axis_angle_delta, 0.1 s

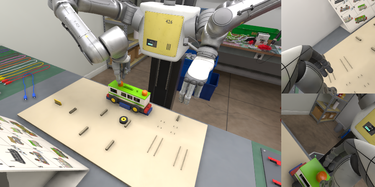R 451 -51 147, 0 1 -100, -94 -34 0, 32, tips 15 26 134, 26 75 135, 7 75 135, -11 43 71. L 473 257 184, 0 0 -100, -100 0 0, 33, tips 14 -26 134, 26 -75 135, 7 -75 135, -11 -44 71. Base. Camera 943 293 505, -73 -35 -59, -47 88 6

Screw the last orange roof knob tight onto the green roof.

right position: 0.0 0.1 0.0; rotation: -0.02 0.00 1.00 27.0; gripper: 3.2; index: 0.0 0.0 0.0; middle: 0.0 0.0 0.0; ring: 0.0 0.0 -0.1
left position: 0.0 0.0 0.0; gripper: 3.3; thumb: 0.0 0.0 0.0; middle: 0.0 -0.1 0.0; ring: -0.1 0.0 0.0
base: 0.0 0.0 0.0
